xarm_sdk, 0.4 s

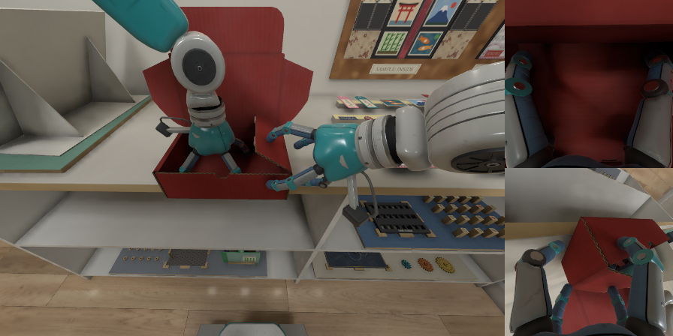R 400 -67 866, 52 58 -62, 24 60 77, 92, tips 0 -53 124, 59 0 124, 0 53 123, -47 0 124. L 436 78 802, 0 1 -100, 72 69 0, 126, tips 0 90 112, 90 0 112, 0 -89 112, -90 0 112. Base. Head 0 42. Camera 160 0 1064, 74 0 -67, 0 -100 0
right.set_servo_cartesian([400.2, -67.0, 865.6, 129.1, 9.8, 146.0])
right.set_gripper_position(622)
right.move_thumb(0.0, -53.0, 124.2)
right.move_index(59.4, 0.0, 123.6)
right.move_middle(0.0, 52.6, 123.2)
right.move_ring(-46.7, 0.0, 123.8)
left.set_servo_cartesian([435.9, 77.7, 802.1, 179.8, -0.3, 133.6])
left.set_gripper_position(850)
left.move_thumb(0.0, 90.2, 111.7)
left.move_index(89.5, 0.0, 111.9)
left.move_middle(0.0, -89.1, 112.1)
left.move_ring(-90.0, 0.0, 111.9)
base.move(0.0, 0.0, 0.0)
head.move(0.0, 41.9)

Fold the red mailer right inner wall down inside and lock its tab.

right.set_servo_cartesian([401.4, -68.0, 864.2, 129.3, 9.9, 145.8])
right.set_gripper_position(599)
right.move_thumb(0.0, -53.2, 123.7)
right.move_index(52.3, 0.0, 123.6)
right.move_middle(0.0, 54.6, 123.5)
right.move_ring(-53.7, 0.0, 123.4)
left.set_servo_cartesian([434.0, 77.3, 799.8, 179.4, -0.7, 133.2])
left.move_thumb(0.0, 90.0, 111.8)
left.move_index(90.0, 0.0, 112.0)
left.move_middle(0.0, -91.4, 111.0)
left.move_ring(-87.5, 0.0, 113.5)
base.move(-0.1, 0.0, 0.0)
